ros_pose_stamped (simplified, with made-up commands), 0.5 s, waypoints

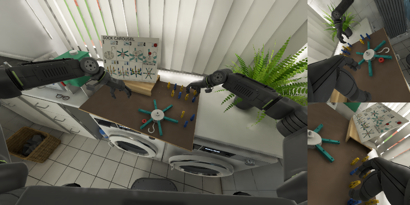R 605 -219 122, 0 1 -100, 71 70 0, 37, tips 13 15 104, 20 64 105, 5 64 105, -8 34 56, -18 33 50. L 513 194 177, -1 1 -100, -19 98 1, 63, tips 12 -3 104, 20 -77 105, 5 -81 105, -8 -34 55, -18 -33 50. Base. Head 2 49. Camera 133 4 580, 65 3 -76, 4 -100 0
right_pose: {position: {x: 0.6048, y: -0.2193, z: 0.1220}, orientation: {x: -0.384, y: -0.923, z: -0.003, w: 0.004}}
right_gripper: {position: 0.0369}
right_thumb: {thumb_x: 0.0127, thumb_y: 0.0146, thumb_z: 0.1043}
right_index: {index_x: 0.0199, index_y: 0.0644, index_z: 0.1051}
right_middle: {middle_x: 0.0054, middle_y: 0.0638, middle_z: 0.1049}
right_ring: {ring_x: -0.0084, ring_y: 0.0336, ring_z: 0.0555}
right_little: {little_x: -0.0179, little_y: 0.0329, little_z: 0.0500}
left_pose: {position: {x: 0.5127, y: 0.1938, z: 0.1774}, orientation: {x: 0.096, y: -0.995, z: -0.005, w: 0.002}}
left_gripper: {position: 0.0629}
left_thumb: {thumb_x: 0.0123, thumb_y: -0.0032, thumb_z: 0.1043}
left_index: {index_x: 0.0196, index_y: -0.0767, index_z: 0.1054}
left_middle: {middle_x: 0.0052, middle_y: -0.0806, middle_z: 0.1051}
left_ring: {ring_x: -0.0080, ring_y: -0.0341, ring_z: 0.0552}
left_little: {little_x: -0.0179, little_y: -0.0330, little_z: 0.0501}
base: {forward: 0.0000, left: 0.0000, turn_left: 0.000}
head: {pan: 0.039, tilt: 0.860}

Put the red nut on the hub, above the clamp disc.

right_pose: {position: {x: 0.6046, y: -0.2199, z: 0.1221}, orientation: {x: -0.384, y: -0.923, z: -0.004, w: 0.004}}
right_gripper: {position: 0.0370}
right_thumb: {thumb_x: 0.0128, thumb_y: 0.0144, thumb_z: 0.1043}
right_index: {index_x: 0.0199, index_y: 0.0645, index_z: 0.1051}
right_middle: {middle_x: 0.0054, middle_y: 0.0640, middle_z: 0.1050}
right_ring: {ring_x: -0.0084, ring_y: 0.0336, ring_z: 0.0557}
right_little: {little_x: -0.0177, little_y: 0.0329, little_z: 0.0507}
left_pose: {position: {x: 0.4665, y: 0.1008, z: 0.0932}, orientation: {x: 0.398, y: -0.917, z: -0.005, w: 0.003}}
left_gripper: {position: 0.0432}
left_thumb: {thumb_x: 0.0123, thumb_y: -0.0115, thumb_z: 0.1043}
left_index: {index_x: 0.0199, index_y: -0.0669, index_z: 0.1054}
left_middle: {middle_x: 0.0052, middle_y: -0.0694, middle_z: 0.1042}
left_ring: {ring_x: -0.0081, ring_y: -0.0339, ring_z: 0.0545}
left_little: {little_x: -0.0178, little_y: -0.0331, little_z: 0.0502}
base: {forward: 0.0001, left: 0.0002, turn_left: 0.000}
